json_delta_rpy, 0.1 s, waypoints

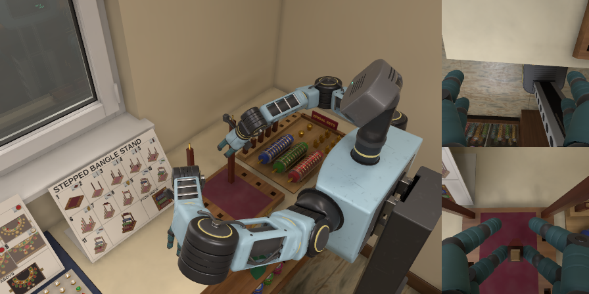R 533 -67 230, 50 -4 -87, -6 -100 1, 30, tips 19 -23 131, 19 23 131, -19 15 129, -19 -15 129. L 368 300 256, 0 0 -100, 0 -100 0, 112, tips 19 66 131, 19 -66 131, -19 -66 131, -19 66 131. Base. Camera -126 751 1174, 48 -57 -66, -76 -65 0

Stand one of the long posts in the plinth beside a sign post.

{"right": {"position": {"x": 4.1, "y": 86.5, "z": -10.6}, "rotation": {"roll": 0.8, "pitch": 0.1, "yaw": -0.2}, "thumb": {"thumb_x": 0.0, "thumb_y": -0.3, "thumb_z": 0.3}, "index": {"index_x": 0.0, "index_y": 0.3, "index_z": 0.1}, "middle": {"middle_x": 0.0, "middle_y": -11.2, "middle_z": -4.7}, "ring": {"ring_x": 0.0, "ring_y": 11.3, "ring_z": -4.8}}, "left": {"position": {"x": 0.0, "y": -0.3, "z": 0.0}, "rotation": {"roll": -0.1, "pitch": -0.1, "yaw": 0.0}}, "base": {"forward": 0.1, "left": 0.7, "turn_left": 0.0}}
